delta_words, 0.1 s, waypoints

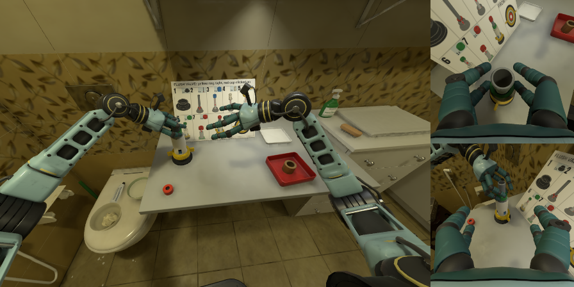R 14 261 405, -86 41 31, 34 0 94, 104, tips 18 -61 131, 19 60 131, -19 60 131, -19 -60 131. L -149 329 470, 61 64 46, 60 0 -80, 35, tips 18 25 131, 19 -26 131, -19 -27 131, -19 27 131. Base. Head -11 41. Camera 1322, 0 66 75, 100 0 0

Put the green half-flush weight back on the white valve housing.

R near 1 tipaway 0 close 1t500499500i500500501m500499501 L down 2 close 1t500500500i500500500m500519494r500481494 B500500500 E503500
